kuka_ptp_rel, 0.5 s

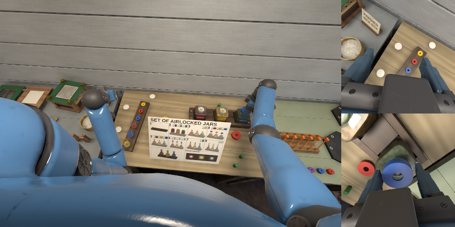R joints 12 44 45 -1 -89 -79, 661 -341 138, 0 -1 -100, 92 -39 0, 66. L joints 30 -1 138 0 -95 0, 448 427 317, 58 33 -74, 50 -87 0, 94. Torso joints 828. Base. Camera 96 16 887, 49 12 -86, 24 -97 0

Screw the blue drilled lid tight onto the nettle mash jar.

R: PTP_REL {A1 -0.03, A2 -0.01, A3 -0.13, A4 -0.01, A5 0.11, A6 0.51}
R: GRIP(52.1)
L: PTP_REL {A1 -0.06, A2 0.04, A3 -0.06, A4 -0.05, A5 0.01, A6 0.03}
